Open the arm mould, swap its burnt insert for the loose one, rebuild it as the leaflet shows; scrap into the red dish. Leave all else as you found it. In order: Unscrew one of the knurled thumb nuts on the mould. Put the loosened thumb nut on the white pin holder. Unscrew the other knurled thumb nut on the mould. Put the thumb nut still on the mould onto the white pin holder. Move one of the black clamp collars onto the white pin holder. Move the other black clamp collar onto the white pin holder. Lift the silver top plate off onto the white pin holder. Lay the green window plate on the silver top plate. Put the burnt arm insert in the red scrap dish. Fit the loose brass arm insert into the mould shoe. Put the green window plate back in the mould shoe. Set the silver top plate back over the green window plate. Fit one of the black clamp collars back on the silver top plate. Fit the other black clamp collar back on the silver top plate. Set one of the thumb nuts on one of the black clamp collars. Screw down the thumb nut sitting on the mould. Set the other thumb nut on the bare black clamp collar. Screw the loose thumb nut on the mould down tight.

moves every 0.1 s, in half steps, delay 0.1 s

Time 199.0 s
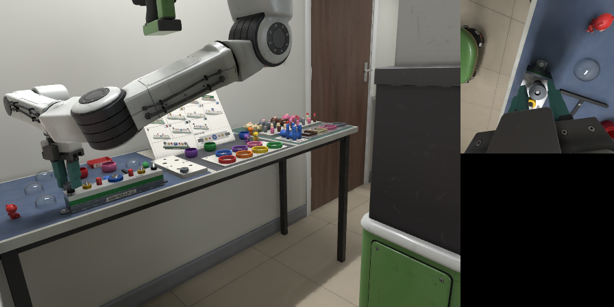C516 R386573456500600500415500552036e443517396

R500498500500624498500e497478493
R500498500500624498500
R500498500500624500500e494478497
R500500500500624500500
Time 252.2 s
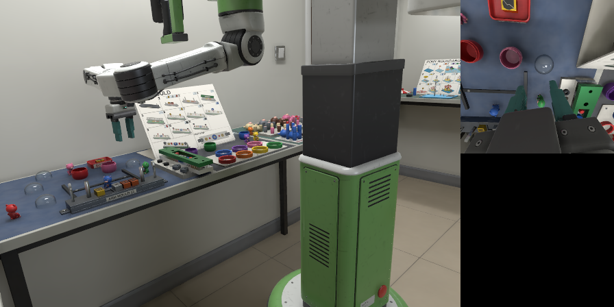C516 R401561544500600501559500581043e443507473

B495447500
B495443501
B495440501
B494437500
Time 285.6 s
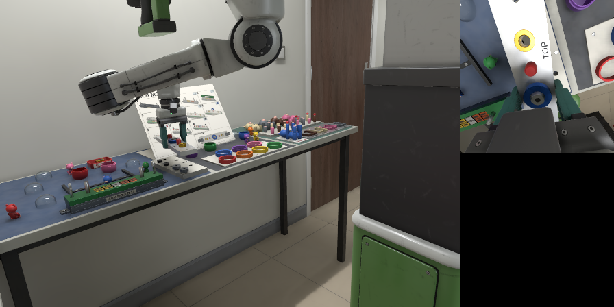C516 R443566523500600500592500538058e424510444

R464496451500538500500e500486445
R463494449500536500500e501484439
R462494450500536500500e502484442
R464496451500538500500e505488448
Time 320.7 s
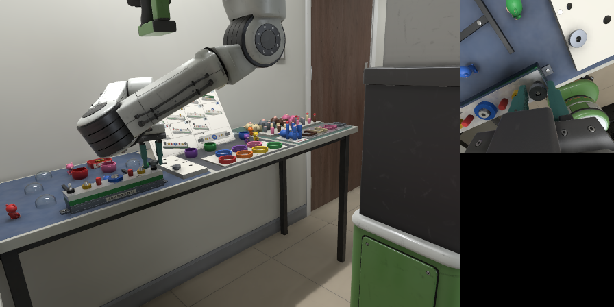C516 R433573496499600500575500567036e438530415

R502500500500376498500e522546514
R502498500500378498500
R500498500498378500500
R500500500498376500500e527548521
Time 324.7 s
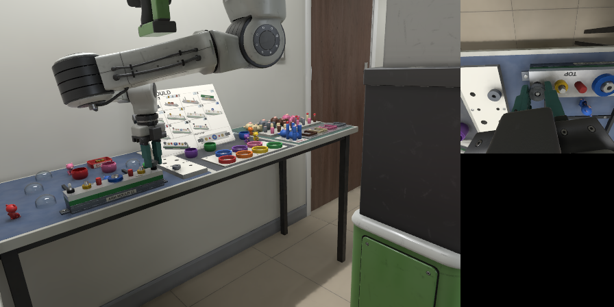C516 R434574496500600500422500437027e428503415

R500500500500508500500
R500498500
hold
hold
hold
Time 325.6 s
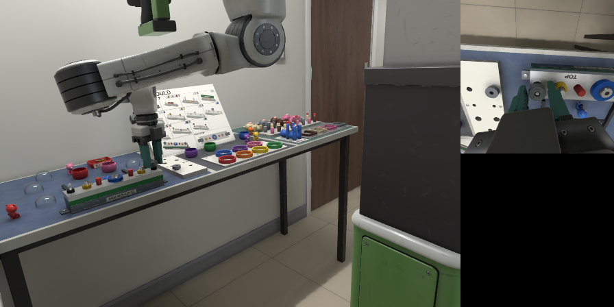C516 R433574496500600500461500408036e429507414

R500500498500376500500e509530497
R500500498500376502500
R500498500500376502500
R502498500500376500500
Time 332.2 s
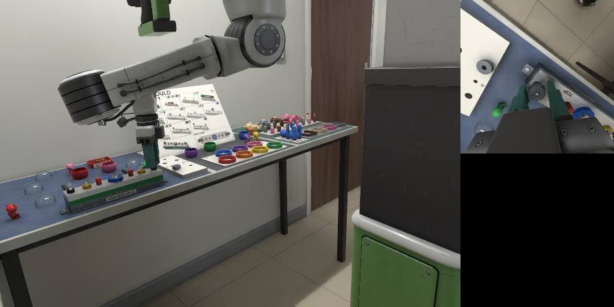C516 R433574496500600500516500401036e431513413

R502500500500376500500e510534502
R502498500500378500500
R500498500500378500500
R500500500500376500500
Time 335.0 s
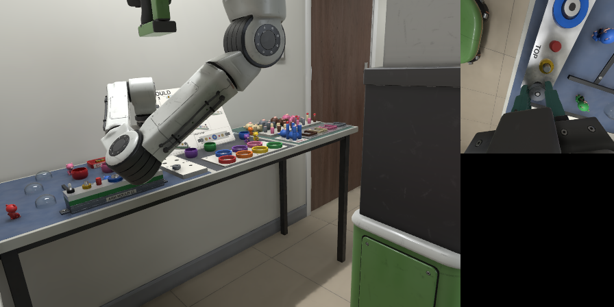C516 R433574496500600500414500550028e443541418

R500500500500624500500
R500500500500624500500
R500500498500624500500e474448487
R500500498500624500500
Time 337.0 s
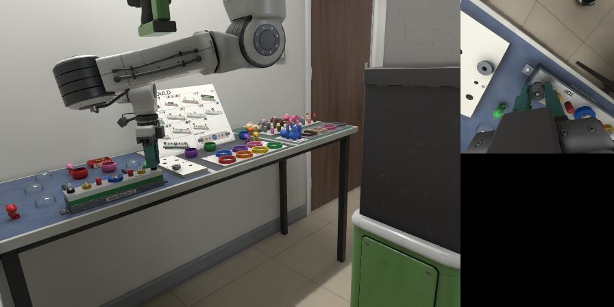C516 R434574496500600500471500404027e428504414

R500500500500614500510e499496496
R500500500502578500509
R500500498500534500500
R500500498500508500500
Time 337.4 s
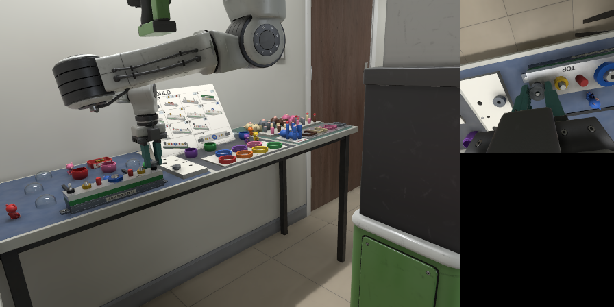C516 R434574496500600500418500442027e428503415

hold
R500498500
hold
hold
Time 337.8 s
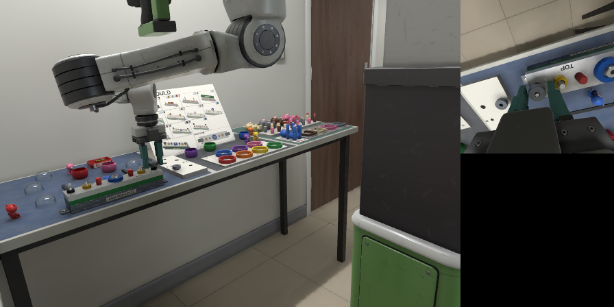C516 R433574496500600500417500444036e428503414

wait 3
R500500500500452500500
R500500500500404500500
R500500500500382500500
R500500500500380500500
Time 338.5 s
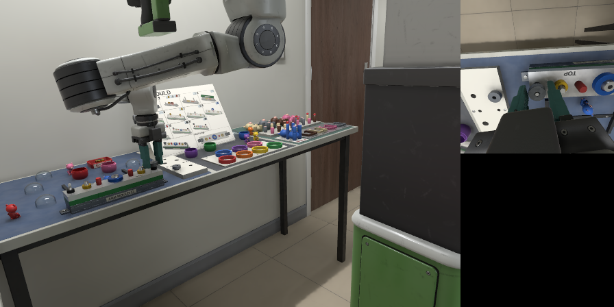C516 R433574496500600500459500409036e429507414

R500500500500380500500
R500500500500380500500e508528499
R502500500500380500500
R500500500500380500500
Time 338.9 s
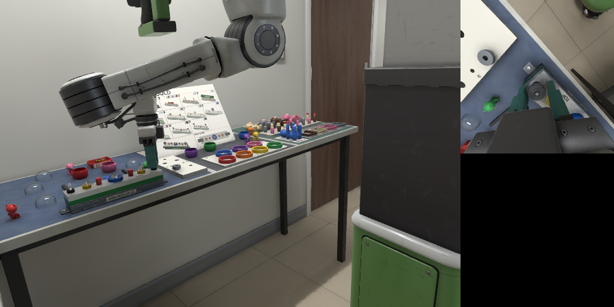C516 R433574496500600500534500406036e431514413

R500500500500380500500
R500500500500380500500
R500500500498380500500e513538506
R500500500498380500500
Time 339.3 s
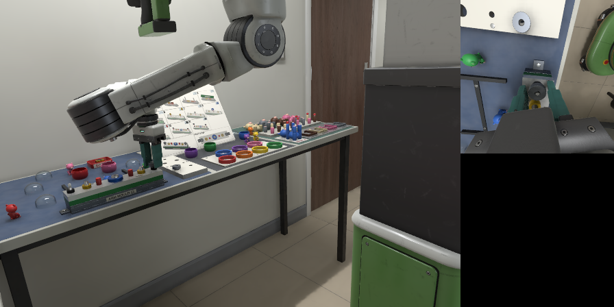C516 R433574496500600501594500465036e434523413

R500500500500380500500
R502500500500380500500e517540505
R502498500500380500500
R500498500500380500500
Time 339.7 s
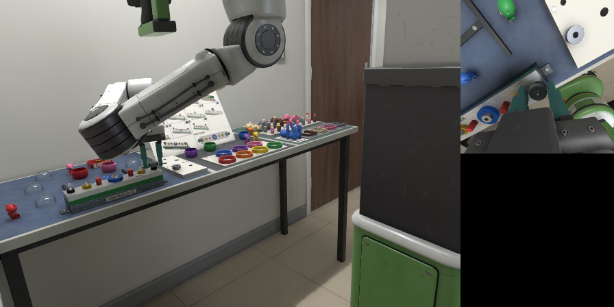C516 R433574496500600500587500550036e438531415

R500500500500380500500
R500500500498388500464e522542514
R502500500498428500500
hold
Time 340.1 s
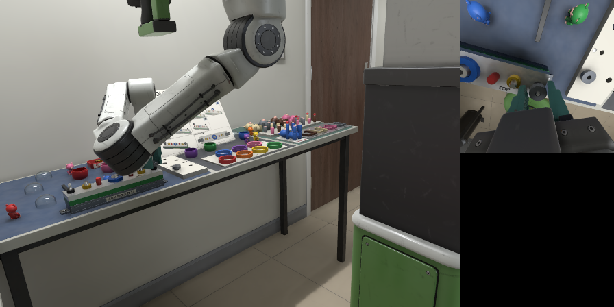C516 R433574496500600500523500597036e442540418

hold
hold
hold
R500500500500508500500e493488495
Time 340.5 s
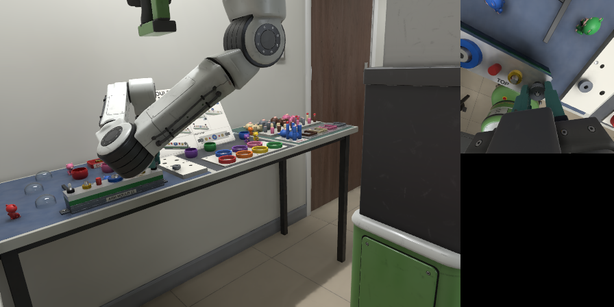C516 R434574496500600500518500598027e443540418

R500500500500546500500e465436479
R500500500500588500500e444386474
R498500498500608500500e453394481
R498500498500612500500
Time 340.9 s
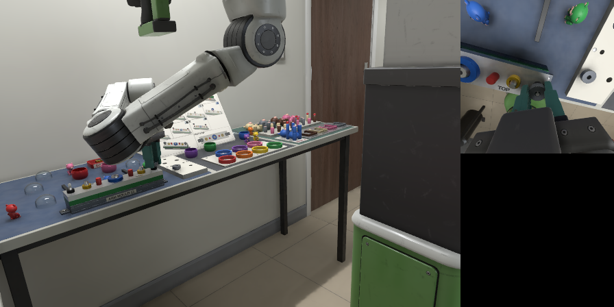C516 R434574496500600500557500582027e434523414

R500500500500614500500e483454495
R500500500500614500500
R500500500500614500500
R500500500500614500500
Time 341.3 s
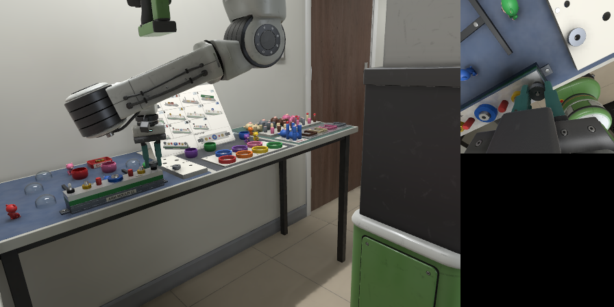C516 R434574496500600500599500515027e431515414

R500500500502614500500
R500500500502614500500
R500500500500612500500
R500500500500612500500
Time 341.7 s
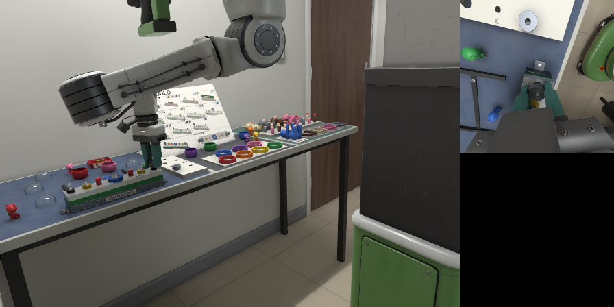C516 R434574496500600500571500430027e430509414

R500500500500614500500
R500500498500614500500
R500500498500612500500
R500500498500612500500
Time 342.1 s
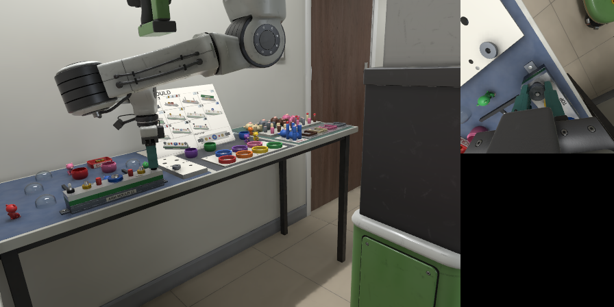C516 R433574496500600500497500400027e428504414

R500500498500614500500
R500500498500606500500
R500500498500570500500
hold
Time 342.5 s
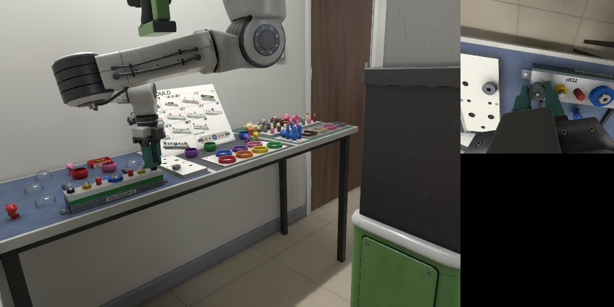C516 R433574496500600500438500422028e428501415

hold
R500500500500504500500
hold
R500500500500504500512
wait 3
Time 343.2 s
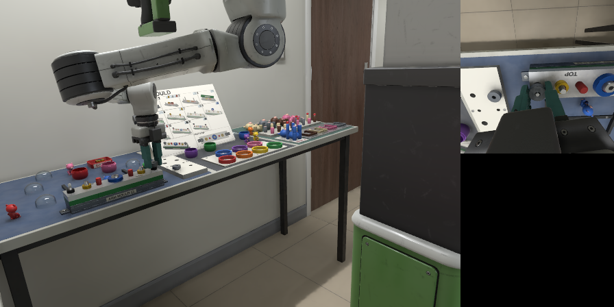C516 R434574496500600500433500425028e428501415

hold
hold
R500492500500496500500e503510496
R502478502500486500500e505522495
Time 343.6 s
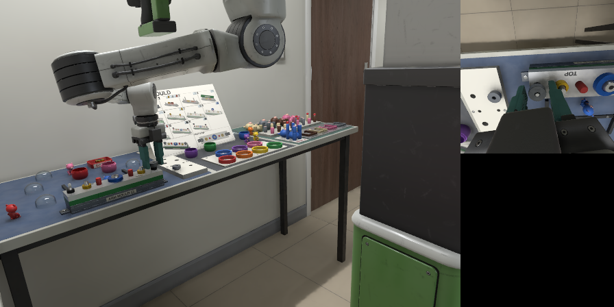C516 R433574496500600500433500426040e428502415

R505470507500464500500e504524501
R508470512500434500500e501518506
R509476516500414500503
R511484516500406500500
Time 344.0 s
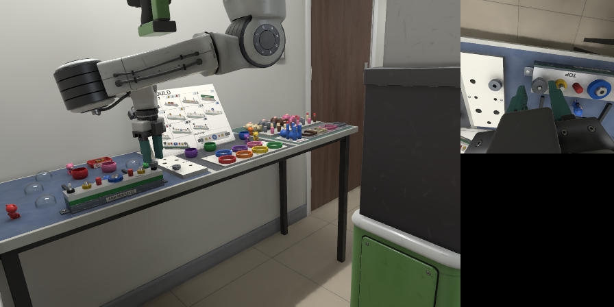C516 R435568498500600500470500405040e428506416

R511492516500404500500
R509494518500402500500
R509496518498402500500e498520522
R511498518500402500500e498518520
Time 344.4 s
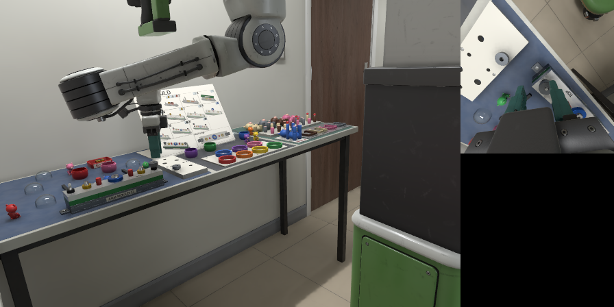C516 R437567502500600500539500408043e428511420

R511500516500404500500
R511500516500404500500
R509500518500402500500
R511500518500402500500e502524521
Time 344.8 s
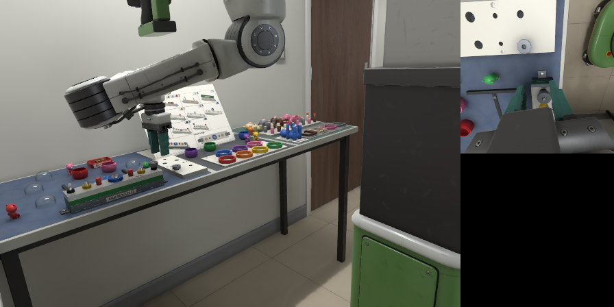C516 R439567505500600500585500447043e429517424

R511500518500402500500e494496521
R511500516500404500500e494494519
R509498516500404500500e498506520
R511500516500402500500e494496519
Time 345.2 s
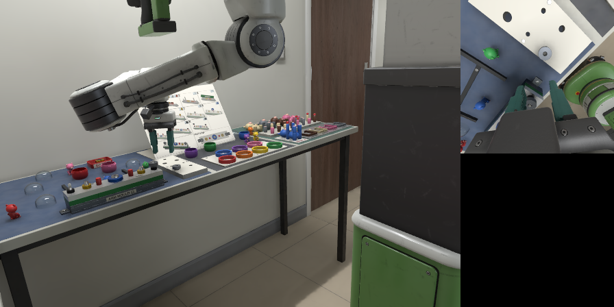C516 R441567509500600500599500515043e428518428

R511500516500402500500e495496517
R509498516500402500500e500508520
R509500518500402498500e496498520
R509502518500402498500e496496520
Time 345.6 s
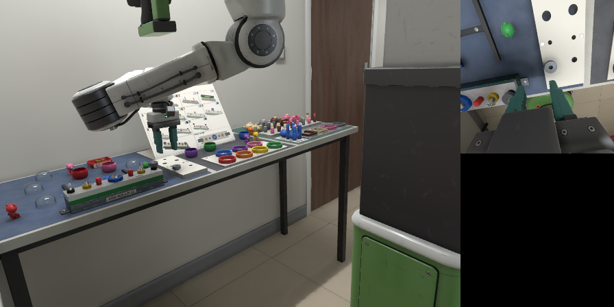C516 R443567512500600500565500576043e427517432

R511502516500404500500e502512521
R513506517500404500500e500506520
R511508516500402500500e498500520
R509512518500402500500e503514519
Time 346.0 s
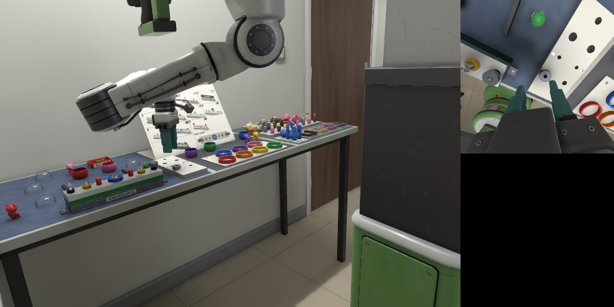C516 R445568516500600500491500600043e427518437

R509522516500408500500e511534516
R508534514500420500500e516542513
R506538511500442500500
R503540505500472500500
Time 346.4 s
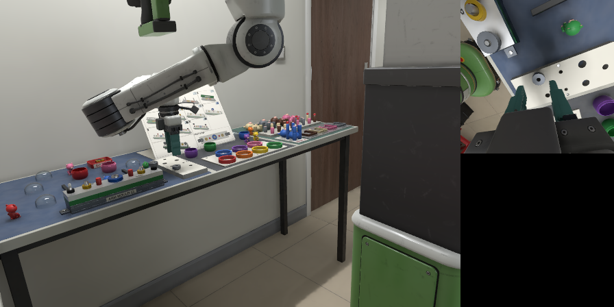C516 R447573519500600500442501581043e430525440

R502530500500492500500
hold
R500502500
hold
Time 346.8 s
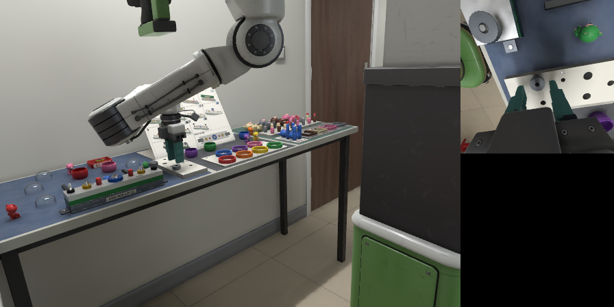C516 R447578520501600500436501577043e431528439

hold
R500512500
R500526500502500502500
R500534498
R500532498
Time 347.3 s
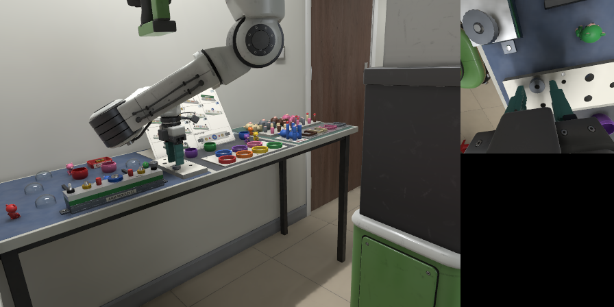C516 R447583520500600500436500577043e432530438

R500520500
hold
hold
R500500500500500500460
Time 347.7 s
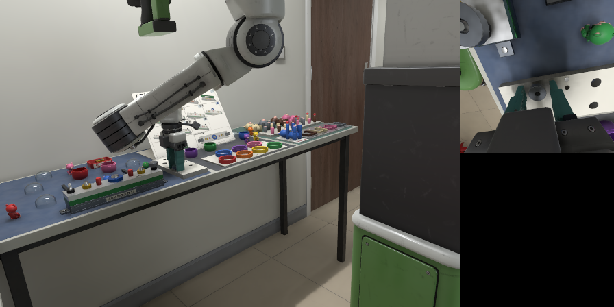C516 R447586520500600500436500577043e433532438

R500500500500500500460
R500500500500500500460
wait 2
R500498498500500500463
hold
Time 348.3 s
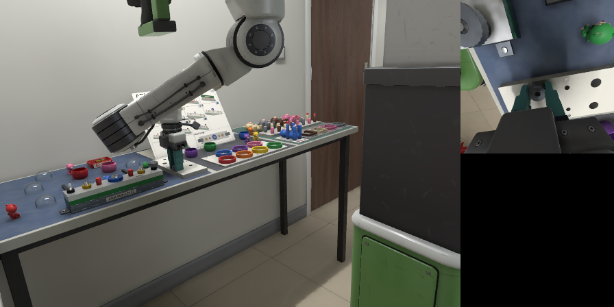C516 R447586520500600500436500577027e433532438

hold
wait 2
R500484500e493488503
R500466500e489478504
R500436500e484468507
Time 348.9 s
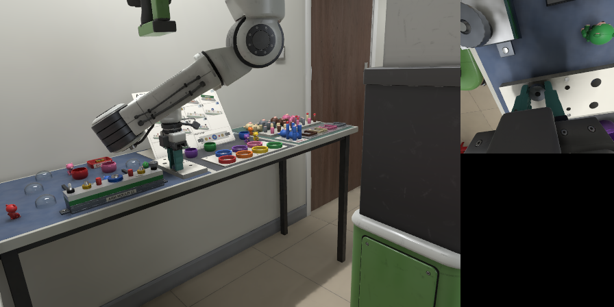C516 R447583519499600500436500577027e431529438

R495416495500496500500e481458505
R476420475500484500500e476438477
R454442453500472500500e483444448
R437468434500460498500e499468425
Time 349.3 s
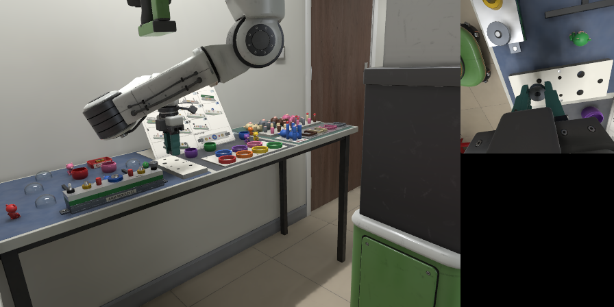C516 R442567514499600500428499569027e427519433

R428488426500454498500
R424498423500454500500
R424500423498454500500
R424500423498452500500e523498431
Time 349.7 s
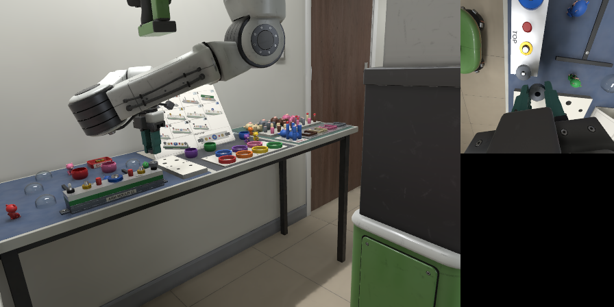C516 R428566500500600501411500545027e432519417

R425498421500452500500e524494435
R427498422500454502500e525496441
R426498424500454502500e523498449
R424500423500454500500e520496457
